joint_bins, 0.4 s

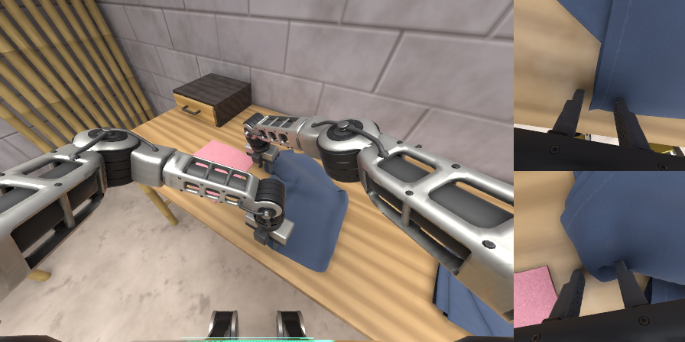R joints 78 -11 -118 28 -86 69 -105, 581 -35 816, 13 -18 -97, -54 -84 9, 39. L joints 74 9 -108 104 -110 72 -113, 299 -33 813, -2 -4 -100, -54 -84 5, 38. Torso joints 435. Base. Head 0 48. Camera 118 0 1306, 67 0 -74, 0 -100 0

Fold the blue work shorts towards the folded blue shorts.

132 135 127 142 126 127 135 63 127 126 128 128 127 128 130 58 128 128 128 128 128 128
